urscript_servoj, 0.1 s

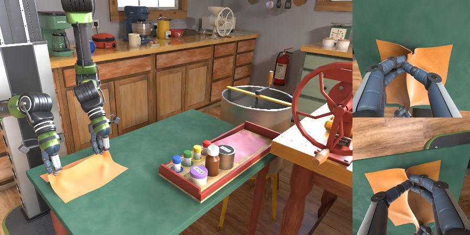R joints -29 -13 119 -21 -71 -148, 408 -83 43, 0 0 -100, -100 4 0, 0, tips 0 -6 141, 12 5 144, -12 5 143. L joints -26 -14 119 -18 -70 -152, 411 95 43, 0 0 -100, 100 2 0, 0, tips 0 -10 139, 12 -18 146, -12 -17 146. Torso joints 601. Base. Camera 1212 -309 582, -65 64 -41, 70 72 2
servoj([-0.5016, -0.2257, 2.0751, -0.3589, -1.2470, -2.5910]) # right
rq_move(255) # right
set_thumb([0.000, -0.006, 0.141]) # right
set_index([0.012, 0.005, 0.144]) # right
set_middle([-0.012, 0.005, 0.143]) # right
servoj([-0.4559, -0.2382, 2.0839, -0.3163, -1.2156, -2.6559]) # left
rq_move(255) # left
set_thumb([0.000, -0.010, 0.139]) # left
set_index([0.012, -0.018, 0.146]) # left
set_middle([-0.012, -0.017, 0.146]) # left
set_torso([0.601])
set_base([0.000, 0.000, 0.0000])

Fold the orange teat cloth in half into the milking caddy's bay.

servoj([-0.5011, -0.2152, 2.1132, -0.3531, -1.2938, -2.6097]) # right
set_thumb([0.000, 0.009, 0.133]) # right
set_index([0.012, -0.008, 0.137]) # right
set_middle([-0.012, -0.007, 0.138]) # right
servoj([-0.4386, -0.2145, 2.1140, -0.3000, -1.2627, -2.6902]) # left
set_thumb([0.000, -0.021, 0.131]) # left
set_index([0.012, -0.001, 0.138]) # left
set_middle([-0.012, 0.000, 0.139]) # left
